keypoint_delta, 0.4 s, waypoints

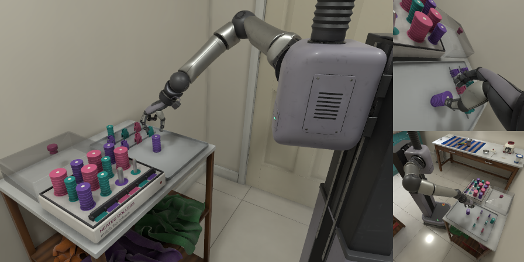R -155 416 848, -1 100 0, -100 0 5, 38, tips 13 14 105, 20 64 106, 5 65 106, -8 34 56. Base. Camera 521, 0 45 89, 100 -1 0

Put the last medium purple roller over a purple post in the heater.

R503514513505501499496501501t500500500i500500500m500500500r500500500 B500500500
